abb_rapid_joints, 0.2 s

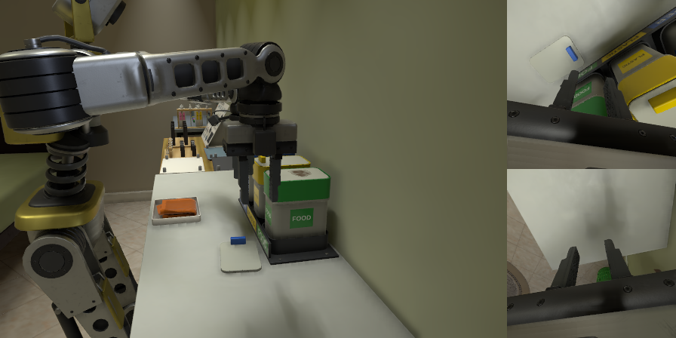R joints 100 87 -94 112 -87 95 -61, 353 -416 252, 0 0 -100, 100 -7 0, 38. L joints 81 1 -85 83 81 -94 29, 410 -72 189, 0 0 -100, 79 62 0, 38. Torso joints 453. Base. Camera 194 -959 457, 25 93 -27, 96 -26 0
T_ROB_R: MoveAbsJ [100.3,87.2,-94.1,112.0,-87.3,95.4,-61.3], vmax, fine, tool0;
T_ROB_R: g_MoveTo 37.9;
T_ROB_L: MoveAbsJ [81.3,1.1,-85.1,82.6,80.7,-93.5,29.0], vmax, fine, tool0;
T_ROB_L: g_MoveTo 37.9;
Set_torso [452.8];
Set_base [0.0,0.0,0.0];

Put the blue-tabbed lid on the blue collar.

T_ROB_L: MoveAbsJ [78.4,-0.8,-86.6,81.2,78.0,-91.8,38.7], vmax, fine, tool0;
